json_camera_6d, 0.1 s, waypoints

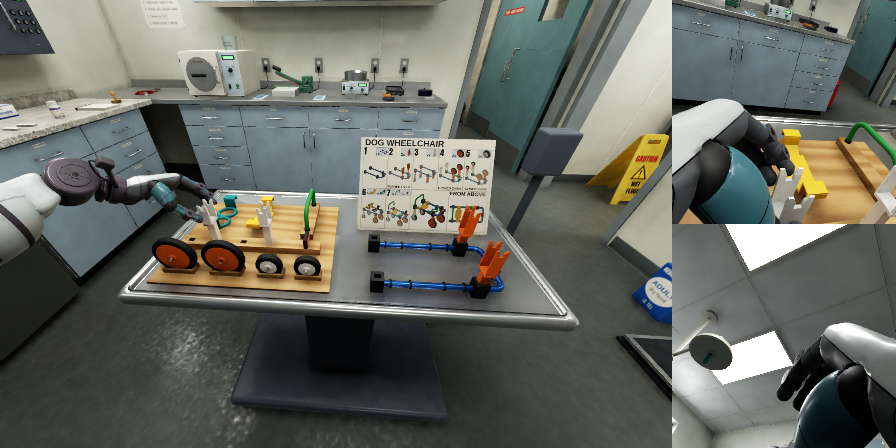R 579 -16 367, -78 -47 41, 16 -79 -59, 50, tips 22 23 153, 30 93 155, 6 93 154. L -367 -40 683, 71 57 41, -4 61 -79, 48, tips 22 -24 153, 34 -92 155, 9 -93 154. Base. Head 3 36. Camera 510, 0 -81 -59
{"right": {"position": [0.579, -0.016, 0.367], "rotation": [-0.602, 0.392, -0.695, 0.161, -0.793, -0.587], "gripper": 0.050, "thumb": [0.022, 0.023, 0.153], "index": [0.030, 0.093, 0.155], "middle": [0.006, 0.093, 0.154]}, "left": {"position": [-0.367, -0.040, 0.683], "rotation": [0.702, -0.548, -0.456, -0.038, 0.610, -0.792], "gripper": 0.048, "thumb": [0.022, -0.024, 0.153], "index": [0.034, -0.092, 0.155], "middle": [0.009, -0.093, 0.154]}, "base": [0.000, 0.000, 0.000], "head": [0.053, 0.628]}

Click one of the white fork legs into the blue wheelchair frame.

{"right": {"position": [0.578, -0.016, 0.367], "rotation": [-0.611, 0.381, -0.694, 0.159, -0.799, -0.580], "gripper": 0.051, "thumb": [0.021, 0.023, 0.153], "index": [0.030, 0.094, 0.155], "middle": [0.006, 0.095, 0.155]}, "left": {"position": [-0.361, -0.036, 0.685], "rotation": [0.701, -0.548, -0.455, -0.036, 0.610, -0.791], "gripper": 0.033, "thumb": [0.022, -0.034, 0.153], "index": [0.034, -0.087, 0.155], "middle": [0.009, -0.083, 0.154]}, "base": [0.000, 0.000, 0.000], "head": [0.050, 0.630]}
